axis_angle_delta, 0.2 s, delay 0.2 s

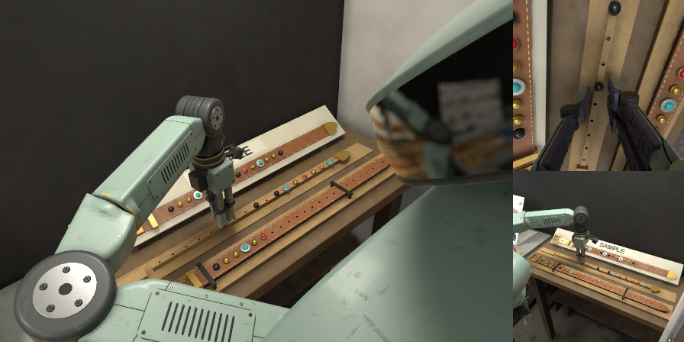R 662 -31 41, 0 0 -100, -98 -17 0, 23. Base. Camera 139 205 576, 67 -44 -60, -60 -80 -8

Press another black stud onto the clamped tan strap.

position: 0.0 -0.1 -1.9; rotation: -0.01 -0.97 -0.25 0.1
base: 0.0 0.0 0.0
